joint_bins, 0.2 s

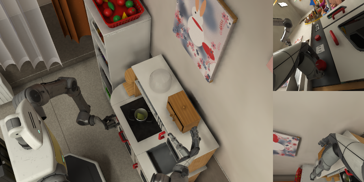R joints 38 27 20 121 71 -81 102, 649 -234 1211, 14 98 13, 93 -9 -35, 104, tips 9 -10 133, 25 112 135, 7 113 135, -11 113 131. L joints 34 34 -122 52 -89 -88 96, 495 216 567, 100 1 0, -1 97 -25, 29, tips 13 -19 134, 16 -82 136, 7 -47 80, -11 -43 71. Torso joints 665. Camera 283 -576 2450, 20 43 -88, 90 -43 -1

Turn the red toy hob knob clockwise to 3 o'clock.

128 128 128 128 128 128 128 255 128 128 128 128 128 128 128 128 128 128 128 128 128 128 128 128 128 128 128 67 128 127 128 128 130 128 128 128 128 128 128 128 128
